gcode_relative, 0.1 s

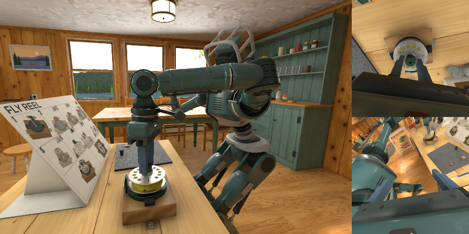R 291 -157 287, -4 90 -43, 97 -7 -23, 110. L 526 452 104, 1 -1 -100, 41 91 0, 34. Base. Camera 547 861 305, -23 -96 -18, -97 23 1

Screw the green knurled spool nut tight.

G4 P0
